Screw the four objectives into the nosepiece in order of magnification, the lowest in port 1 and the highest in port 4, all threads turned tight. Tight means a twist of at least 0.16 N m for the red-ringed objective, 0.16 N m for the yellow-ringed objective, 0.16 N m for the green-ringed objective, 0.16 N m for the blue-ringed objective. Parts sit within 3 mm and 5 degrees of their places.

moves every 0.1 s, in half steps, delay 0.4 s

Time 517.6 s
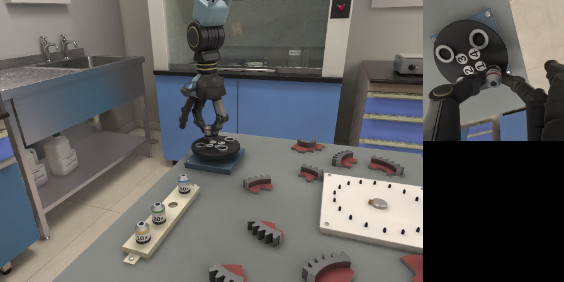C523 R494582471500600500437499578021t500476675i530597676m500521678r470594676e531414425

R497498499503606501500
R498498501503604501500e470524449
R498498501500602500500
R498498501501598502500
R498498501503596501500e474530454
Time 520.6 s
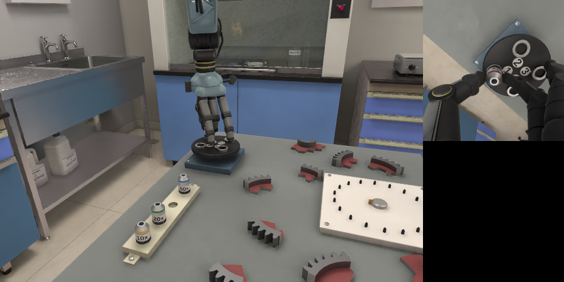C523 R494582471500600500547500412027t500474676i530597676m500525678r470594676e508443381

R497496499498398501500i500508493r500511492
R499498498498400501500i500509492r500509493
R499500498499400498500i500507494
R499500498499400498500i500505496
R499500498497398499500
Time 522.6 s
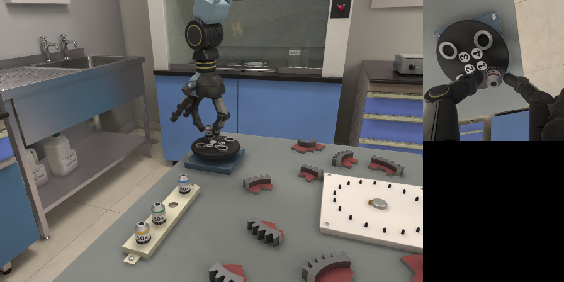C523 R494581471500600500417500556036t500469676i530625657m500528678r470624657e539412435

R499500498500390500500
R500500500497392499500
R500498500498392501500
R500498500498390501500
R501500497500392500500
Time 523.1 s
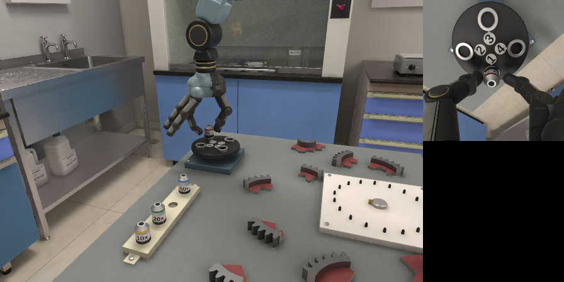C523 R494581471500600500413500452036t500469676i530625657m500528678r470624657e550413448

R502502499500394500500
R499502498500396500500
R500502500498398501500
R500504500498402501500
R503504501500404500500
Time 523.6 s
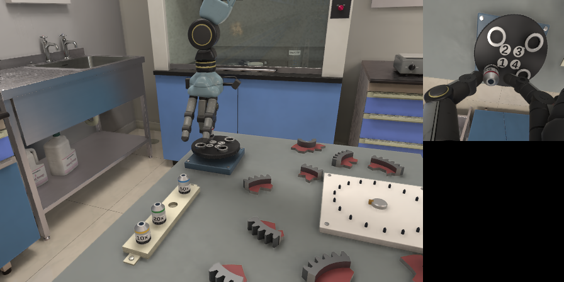C523 R494580471500600500491500400036t500469676i530625657m500528678r470624657e560417458

R502504499500408500500e547536538
R502504499500418500500e550544541
R501504504499436503500
R501500502499458503500
R499500498500478500500
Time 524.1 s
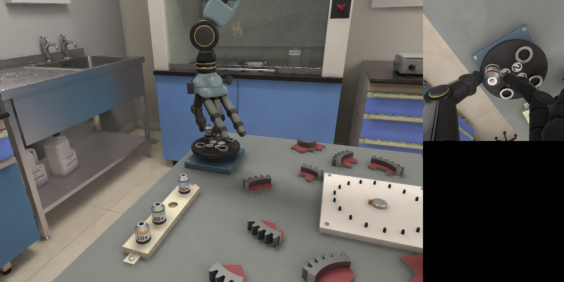C523 R494581471500600500573500431036t500469676i530625657m500528678r470624657e570424467

hold
hold
hold
hold
R500500500
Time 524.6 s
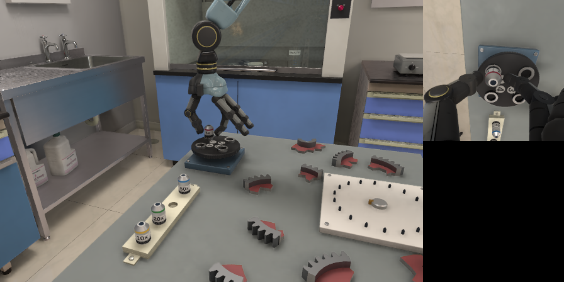C523 R495582471500600500595500468036t500469676i530625657m500528678r470624657e575429471

R501500504
hold
hold
hold
Rt500505501m500497501
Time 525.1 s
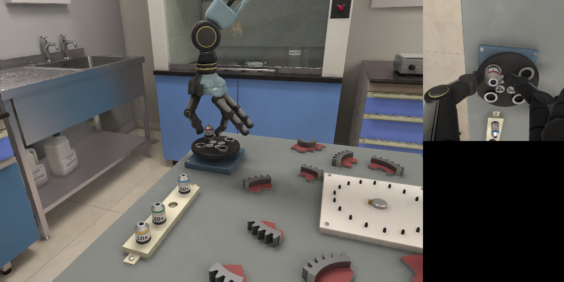C523 R495582472500600500595500467036t500469676i530625657m500528678r470624657e575429471

Rt500507499m500493498
Rt500508499m500493498
Rt500508499m500493498
Rt500507499m500493498
hold
hold
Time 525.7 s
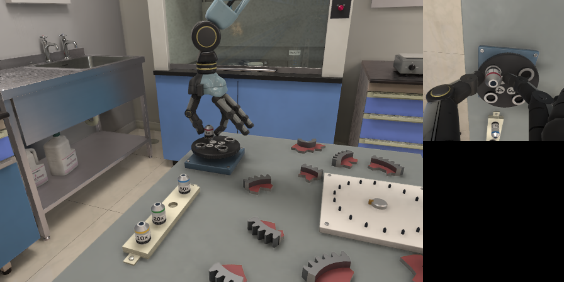C523 R495582472500600500594500467027t500473676i530625657m500524677r470624657e575429471

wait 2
R502500499500526500500
R502500499500556500500
R504500499500580500500e452460463
R502500499500592500500e441452452
R502498499501598497500
R502498499499602498500
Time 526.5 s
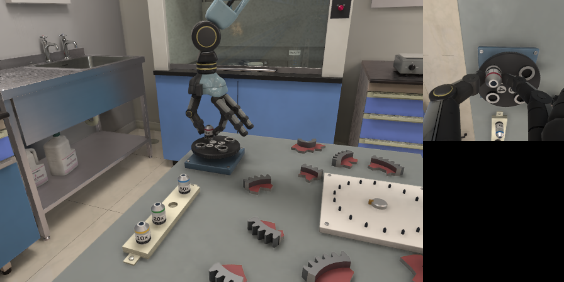C523 R495582472500600500587500451025t500475676i530625657m500523677r470624657e573428470

R504500500500602500500
R504500500500604500500
R502498499502606499500
R500498500501610497500
R502498499500612500500
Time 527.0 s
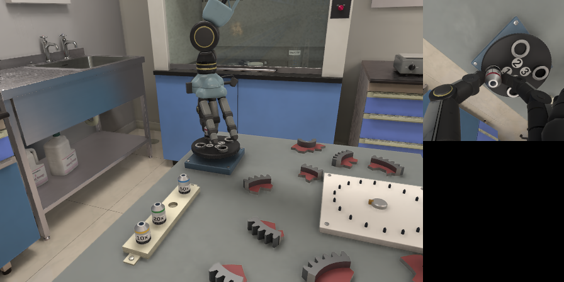C523 R495582472499600500519500402024t500475676i530625657m500522677r470624657e561419459

R502498499500614500500
R501498497500614500500
R499498498502614499500
R499498498502616499500
R500498500502616499500
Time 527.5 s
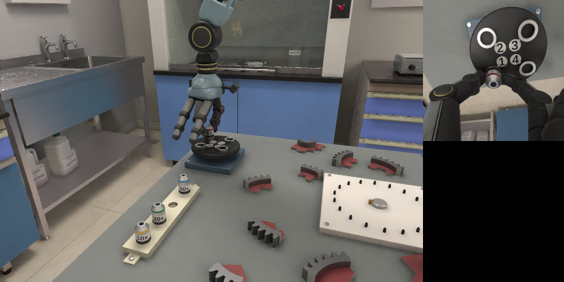C523 R495582472500600500429499429024t500475676i530625657m500523677r470624657e551414450

R500498500500616500500
R500498500500616500500
R500500500502616499500
R500500500502616499500
R500498500502614499500
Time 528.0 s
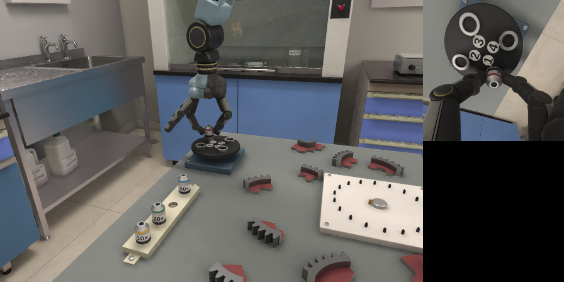C523 R494582471500600500403500525025t500476676i530625657m500524677r470624657e541413438

R500498500503614501500
R500498500503616501500
R500498500502616499500
R500498500500614500500
R500498500503612501500
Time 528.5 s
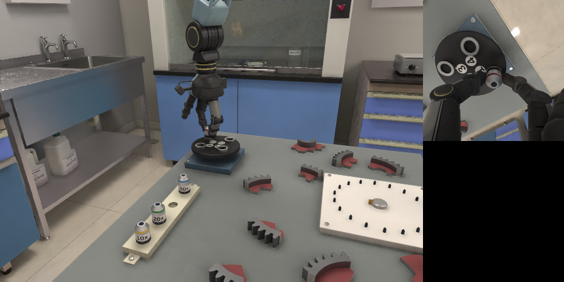C523 R494582471500600500473500596024t500476676i530625657m500524677r470624657e532414427

R502500499503612501500
R502498499502610499500
R502498499502606499500
R502500499502602499500
R502498499503602501500
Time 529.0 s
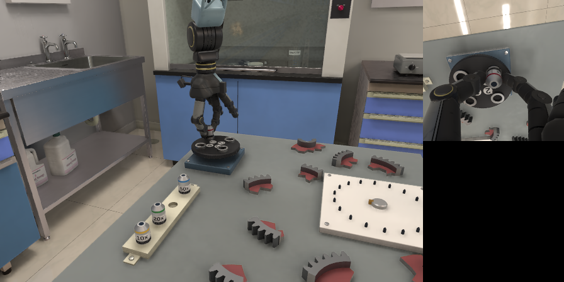C523 R494582471500600500569500573024t500476676i530625657m500524677r470624657e523417414

R502498499503600501500
R502500499501598502500
R502500499500598500500e468546433
R502498499502596499500e456576401
R499498498502596499500e456598391
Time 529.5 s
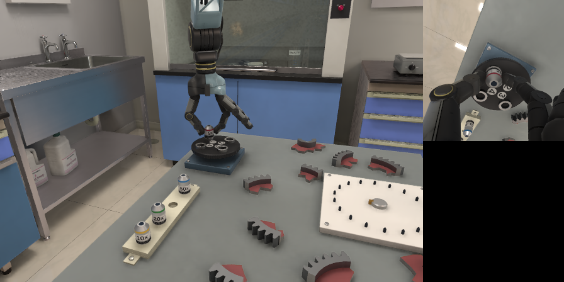C523 R494582471500600500599500488025t500476676i530625657m500523677r470624657e517423403

R499498498503590501500e471582419
R500498500503578501500
R500498500503554501500
hold
hold
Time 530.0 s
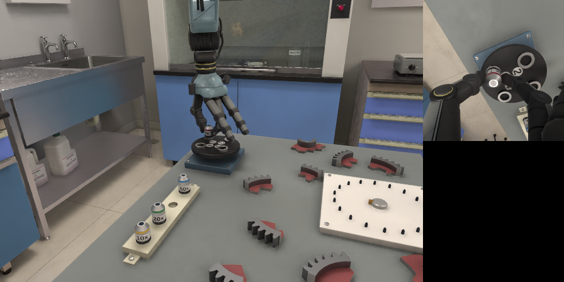C523 R494583471500600500556499417025t500475676i530625657m500523677r470624657e508441383

hold
R500498500500496500500t500503499m500497499
R500496500500494500500t500499500m500500501
R500496500500492500500m500501500e499502498
R500496500500490500500t500499500
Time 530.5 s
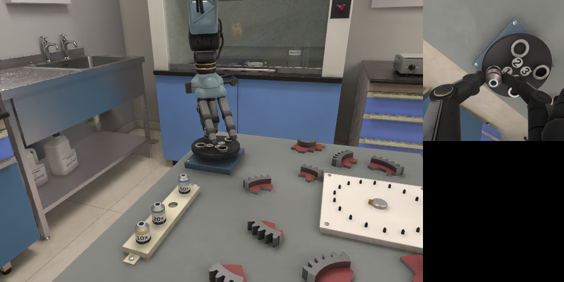C523 R494583471500600500535500406025t500475676i530625657m500523677r470624657e508442381

R502498499500482500500t500499500m500501499
R500498500500468500500t500498500m500502500
R502498499497442499500t500497500m500503500e513454540
R502498499497418499500t500497500m500501500e528418579
R501498502497406499500t500497499e543404606
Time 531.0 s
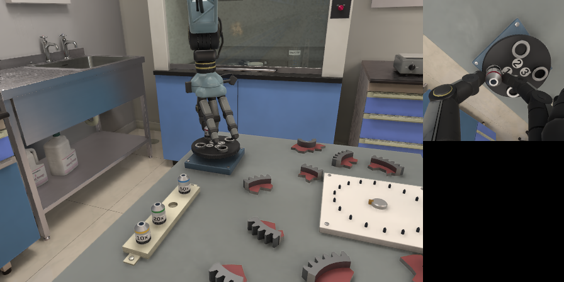C523 R494582470500600500543500410028t500474677i530625657m500525677r470624657e508442381

R500498500497402499500e549416605
R497496499499402498500m500501501e542440580
R499496496500402500500
R499500498497400499500
R500500500497398499500
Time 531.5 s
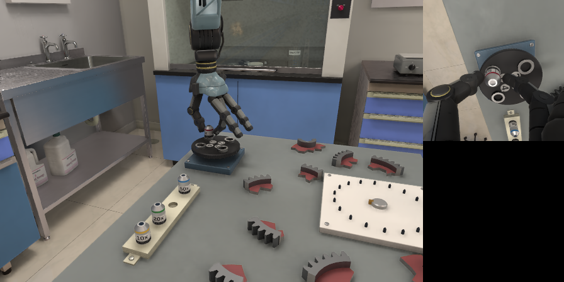C523 R494582471500600500591500459034t500470676i530625657m500527677r470624657e515425400

R500500500497396499500
R502500499498394501500
R499500498498392501500
R500500500497390499500
R500500500499386498500
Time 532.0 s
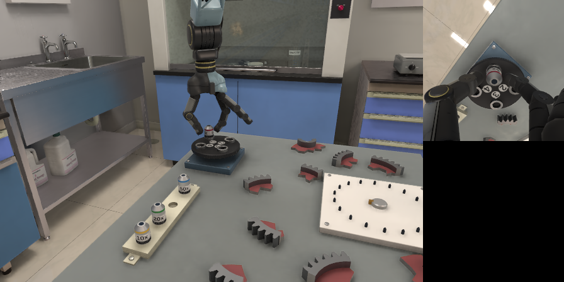C523 R494581471500600500592500538035t500469676i530625657m500528678r470624657e521418411

R500500500499384498500
R501500497498384501500
R500498500498384501500
R502500499497386499500
R499500498497386499500
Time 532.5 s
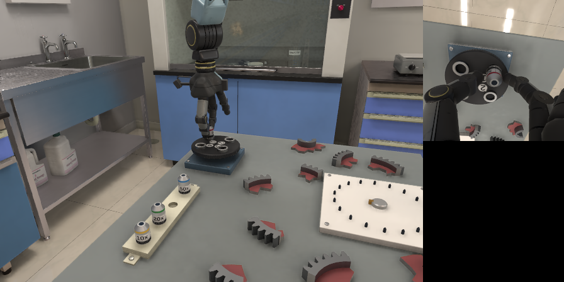C523 R494581471500600501508499600035t500469676i530625657m500528678r470625657e530413424

R499500498497384499500
R500500500498384501500
R502500499498384501500
R502500499498386501500
R500500500500386500500
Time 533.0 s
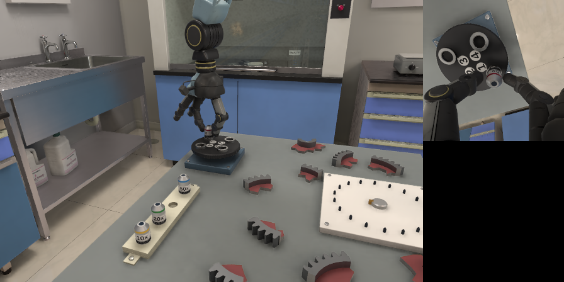C523 R494581471500600500418500557035t500469676i530625657m500528678r470624657e540412436

R500500500500384500500
R502500499499384498500
R502500499497386499500
R500500500498388501500
R500500500498390501500
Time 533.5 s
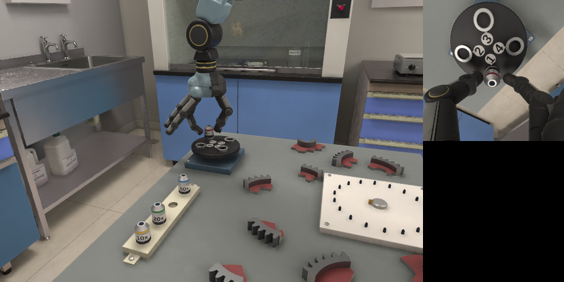C523 R494581471500600500409500457035t500469676i530625657m500528678r470625657e549413447

R502500499500394500500
R499500498500396500500
R499502498498398501500
R500504500498398501500
R500506500498400501500e551540545
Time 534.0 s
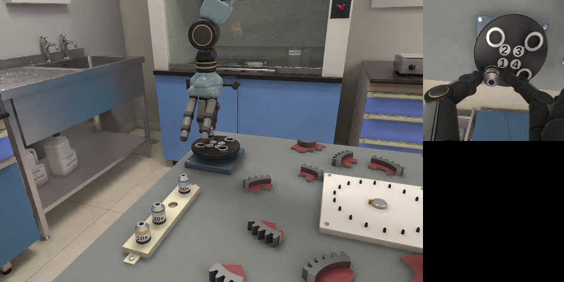C523 R494581471500600500487500401035t500469676i530625657m500528678r470624657e559417458

R499504498500400500500e574560559
R502504499501408502500e579570560
R501504502499422503500e559556542
R498502501498444501500
R497502497500466500500
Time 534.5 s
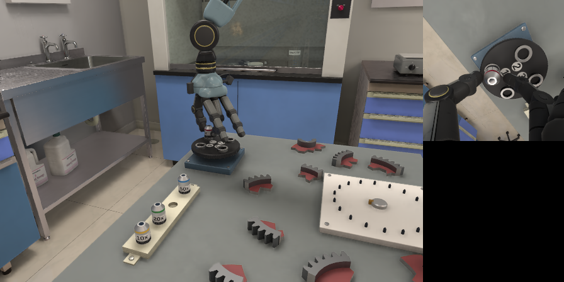C523 R494581471501600500571499429035t500469676i530625657m500528678r470625657e572427469

hold
R502500499500496500500
hold
hold
R503500501
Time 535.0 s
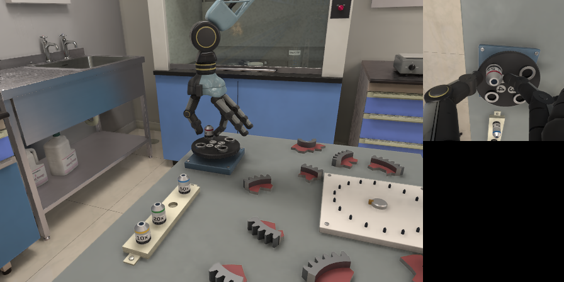C523 R494582471500600500595500467035t500469676i530625657m500528678r470624657e580434474

R504498505
hold
hold
hold
Rt500505501m500497501
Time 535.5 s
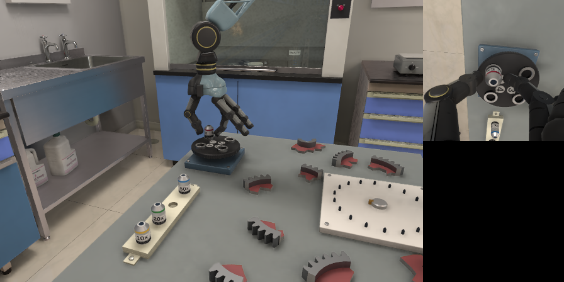C523 R495582472500600500595500468035t500469676i530625657m500528678r470624657e580434474

Rt500508499m500493498
Rt500508499m500493498
Rt500509499m500493498
Rm500493498
hold
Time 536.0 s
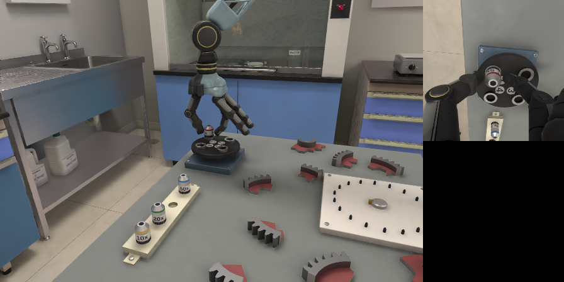C523 R495582472500600500595500468029t500473676i530625657m500525678r470624657e580434474

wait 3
R502500499500528500500
R502502499500558500500
R503502497500584500500e453452467
R504502499500596500500e419430441
R502500499501602497500e420434436
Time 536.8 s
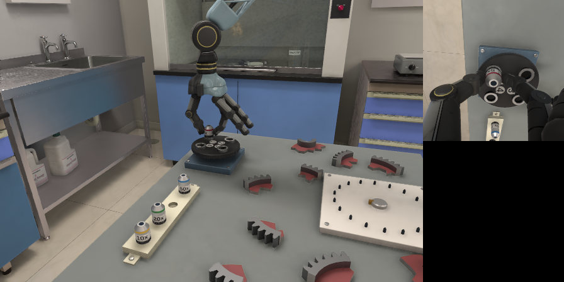C523 R495582472500600500592500462024t500475677i530625657m500523677r470624657e580434474

R502498499501602497500
R502498499500602500500
R504500499500604500500
R504500499500606500500
R501500497499608498500
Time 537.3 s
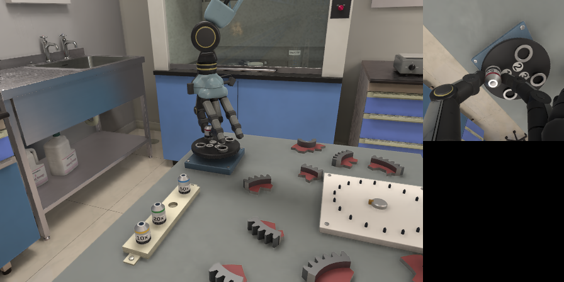C523 R495582472500600500543500410024t500475677i530625657m500522677r470624657e567422465

R501498497499610498500
R502498499500612500500
R501500497502614499500
R499498498502616499500
R499498498500616500500
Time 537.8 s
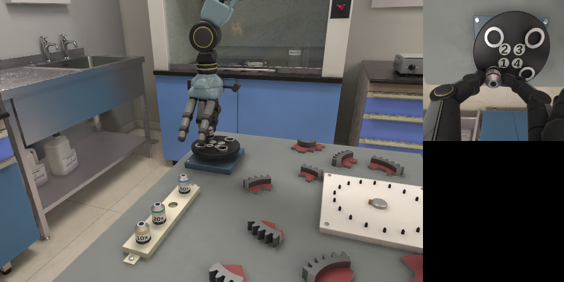C523 R495582472500600500444500417024t500475677i530625657m500523677r470624657e555416454

R499498498500614500500
R498498501502614499500
R498498501502614499500
R498498501502614499500
R498498501502614499500
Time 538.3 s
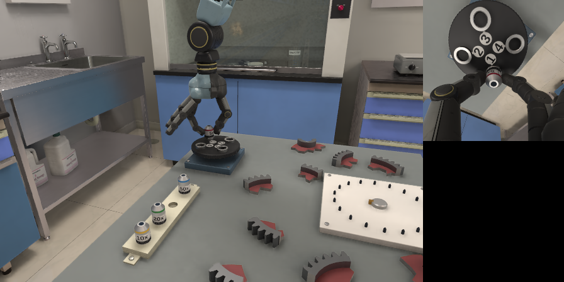C523 R494582471500600499400500505024t500476677i530625657m500523677r470624657e545413443

R499498503503614501500
R499498503503614501500
R501498502503614501500
R501498502500614500500
R501498502500614500500
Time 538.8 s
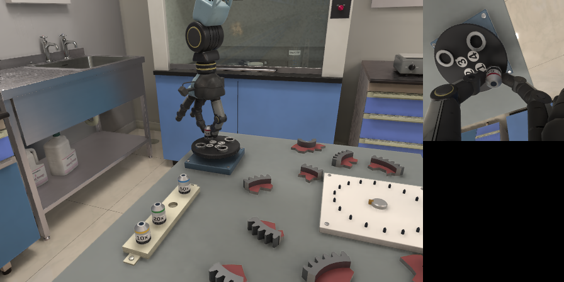C523 R494582471500600500453500588024t500475677i530625657m500523677r470624657e535413431

R501498502503614501500
R501498502503612501500
R501498502502610499500
R501498502502610499500
R501498502502606499500
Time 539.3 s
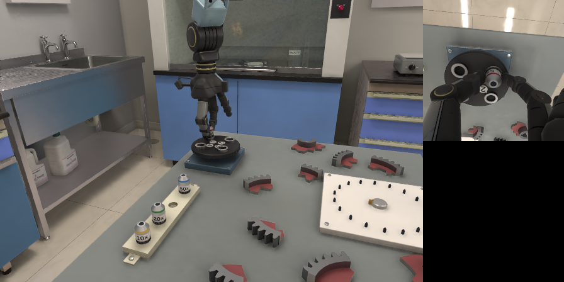C523 R494582471500600499542501591024t500475677i530625657m500523677r470624657e529415422

R502498499503604501500
R502498499503602501500
R502498499502600499500
R502500499500592500500
R502500499500580500500e482524464
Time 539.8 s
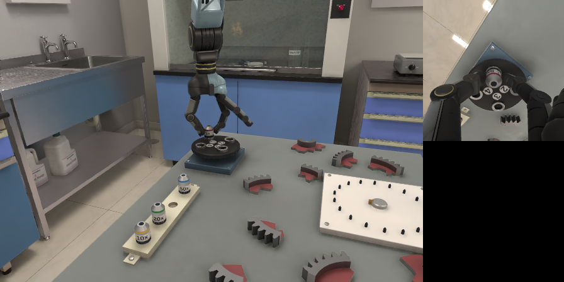C523 R494582471500600500600500506024t500475677i530625657m500523677r470624657e519421408

R502498499500554500500
R500498500502524499500
hold
hold
hold
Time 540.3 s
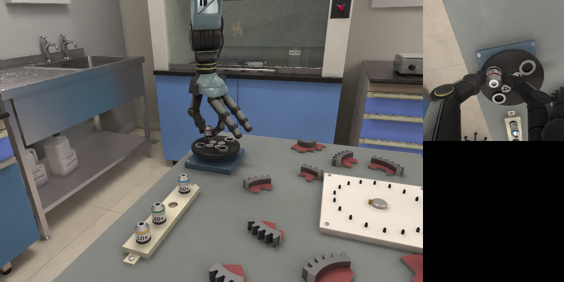C523 R494583471500600499577500436024t500475677i530625657m500523677r470624657e514427399

R500498500500500500500
hold
R502496499
hold
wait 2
R500496500500496500500t500503499m500497499
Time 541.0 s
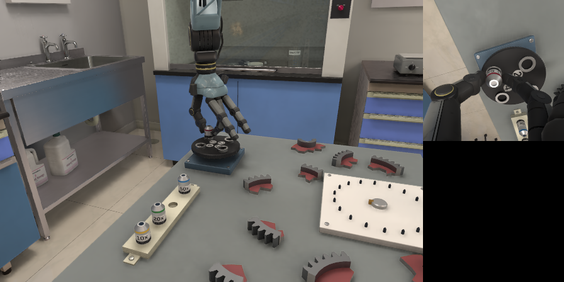C523 R494582471500600500576500435024t500476677i530625657m500523677r470624657e514427398

R500496500500494500500t500499500m500501500
R499496498500492500500
R501496497500490500500t500499500
R501496497500482500500t500499500m500501500
R502498499500468500500t500498500
R502498499497442499500t500495500m500504500e523472543
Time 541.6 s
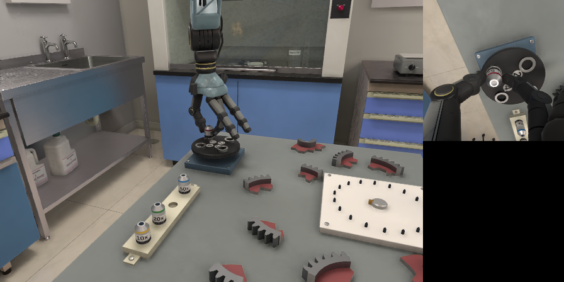C523 R494582471500600500578500437027t500475677i530625657m500525678r470624657e514426398

R500498500497416499500t500495500m500503500
R499496503498402501500m500501500
R500498500497396499500t500497499
R499498498499394498500t500499499
R499500498499392498500t500500499
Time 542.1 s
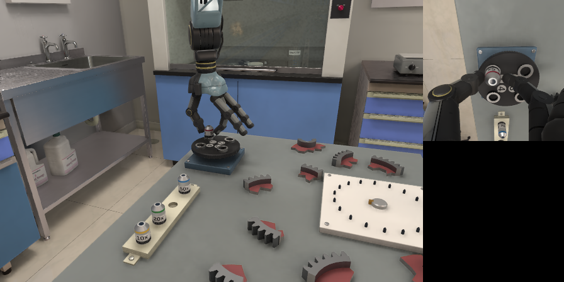C523 R494581471500600500594500465033t500471677i530625657m500527678r470625657e517423402

R500500500498392501500t500501499m500501500
R501498502498390501500
R502500499497386499500t500501500
R502500499497386499500
R499500498498386501500
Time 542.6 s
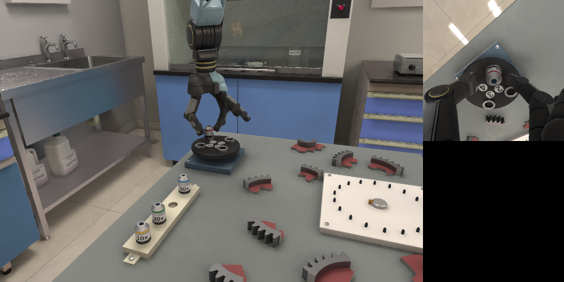C523 R494581471500600500577500564036t500469676i530625657m500528678r470625657e525415416

R500500500498386501500
R500500500497386499500
R500500500497386499500
R500500500498386501500
R502500499498386501500
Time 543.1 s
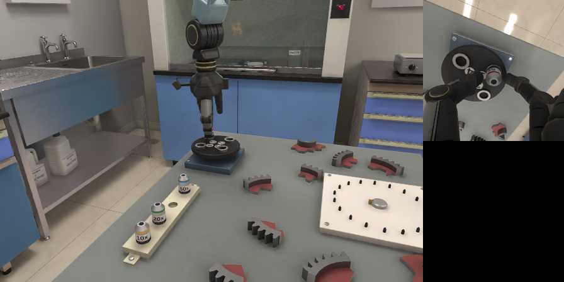C523 R494581471500600500486500599036t500470676i530625657m500529678r470625657e534412428

R502500499500386500500
R500500500500386500500
R500500500498386501500
R500500500497388499500
R502500499499388498500
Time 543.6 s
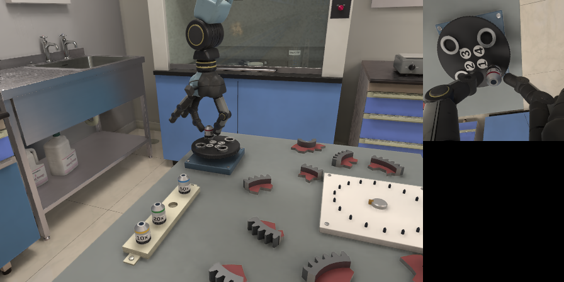C523 R494581471500600500412500548036t500470676i530625657m500529678r470625657e541412438

R499500498500386500500
R499500498498386501500
R503500501498390501500
R501500502498392501500
R500500500500394500500
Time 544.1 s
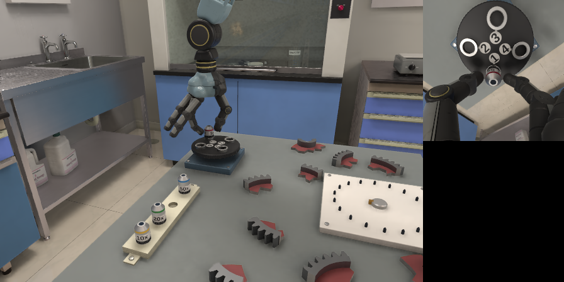C523 R494581471500600500419500441036t500470676i530625657m500529678r470625657e552414450

R499500498500396500500
R500502500498398501500
R500504500498400501500e543532539
R501506497498400501500e561548552
R500504496500398500500e583572565
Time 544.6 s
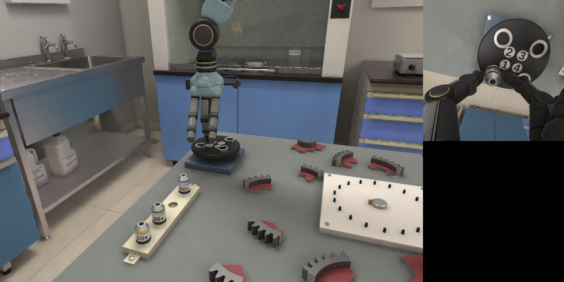C523 R494580472500600500504500400036t500470676i530625657m500529678r470625657e562418460

R500504500501406502500e578576558
R499504503501418502500
R497504499501442502500
R499502496500464500500
R499500498500484500500
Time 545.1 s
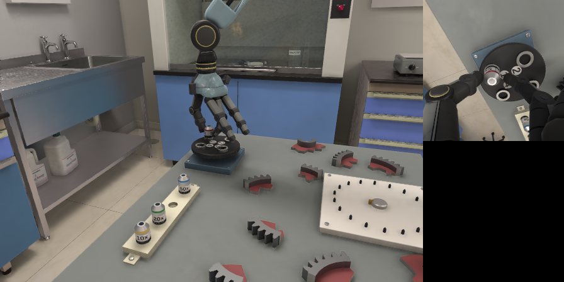C523 R495581472501600500580500440036t500470676i530625657m500529678r470625657e578432473

hold
hold
R499500498500500500500
hold
Rt500502500m500498500
